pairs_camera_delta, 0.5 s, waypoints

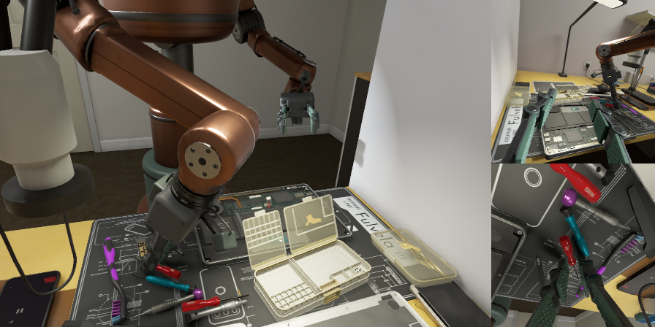R -155 164 541, -45 69 57, -41 41 -82, 19. L 129 -93 769, -11 49 -86, -99 -1 12, 60. Camera 422, 3 -89 -45

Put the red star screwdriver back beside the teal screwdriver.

R: position x=+9 y=-29 z=-7 rotation rx=-0.4 ry=+0.6 rz=+0.0 grip=-19 | L: position x=+0 y=+0 z=+0
